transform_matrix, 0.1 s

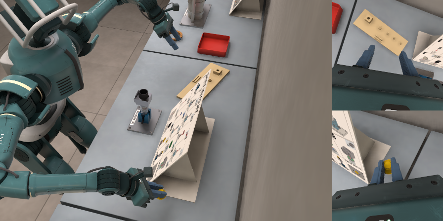R 562 -329 128, 59 45 -67, 61 -79 0, 16. L 452 338 235, 58 3 -81, 6 -100 0, 60. Base. Camera 730 -926 1092, -18 69 -70, 97 25 1
right matrix: 0.530 0.612 0.588 0.562 0.413 -0.791 0.451 -0.329 0.741 0.004 -0.672 0.128; gripper: 0.016
left matrix: 0.812 0.063 0.580 0.452 0.052 -0.998 0.035 0.338 0.581 0.002 -0.814 0.235; gripper: 0.060
base: 0.000 0.000 0.000

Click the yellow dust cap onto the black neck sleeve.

right matrix: 0.515 0.646 0.563 0.523 0.437 -0.763 0.475 -0.318 0.737 0.001 -0.676 0.146; gripper: 0.009
left matrix: 0.812 0.063 0.580 0.452 0.052 -0.998 0.036 0.338 0.581 0.001 -0.814 0.235
